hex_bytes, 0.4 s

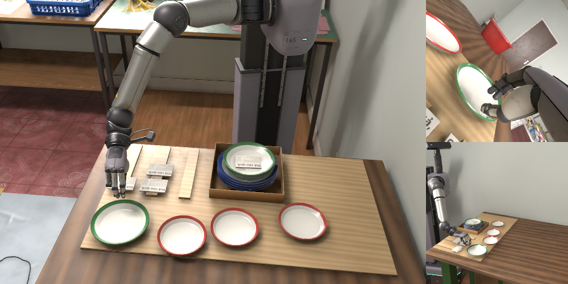R -230 734 714, 1 91 -42, 2 -42 -91, 16, tips 13 25 105, 20 53 105, 5 54 106, -8 34 56. Base. Camera 796, 0 62 78, 100 -1 0

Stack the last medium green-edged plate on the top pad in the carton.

80B7B386E800800800CE8800800800800800800800800800800800800800800800
